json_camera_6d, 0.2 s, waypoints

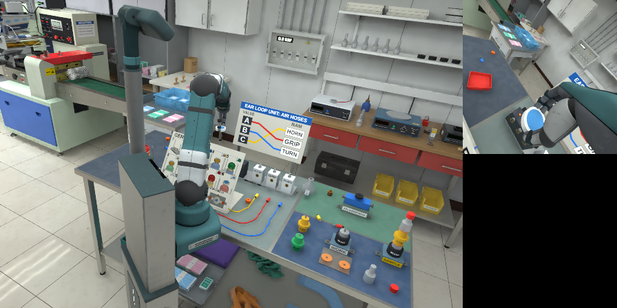R -54 -140 1568, -8 88 47, 16 -45 88, 46, tips 16 13 124, 24 73 126, 7 73 125. Base. Camera 1786, 9 -88 -47
{"arm": {"position": [-0.054, -0.140, 1.568], "rotation": [-0.984, -0.143, 0.103, 0.157, -0.452, 0.878], "gripper": 0.046, "thumb": [0.016, 0.013, 0.124], "index": [0.024, 0.073, 0.126], "middle": [0.007, 0.073, 0.125]}, "base": [0.000, 0.000, 0.000]}

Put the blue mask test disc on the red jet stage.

{"arm": {"position": [-0.113, -0.153, 1.574], "rotation": [-0.995, -0.103, 0.016, 0.062, -0.462, 0.885], "gripper": 0.031, "thumb": [0.016, 0.027, 0.123], "index": [0.023, 0.066, 0.124], "middle": [0.007, 0.066, 0.123]}, "base": [0.000, 0.000, 0.001]}
